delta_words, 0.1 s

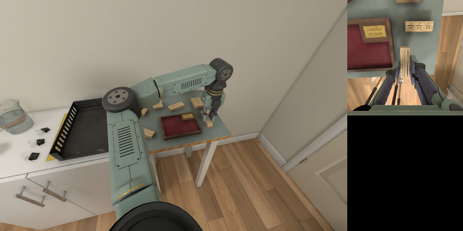R 170 478 478, 0 100 1, 99 0 17, 22. Camera 551, 0 70 72, 100 0 0

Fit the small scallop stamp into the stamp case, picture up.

R left 15 near 5 cw 10 tipleft 1 close 10
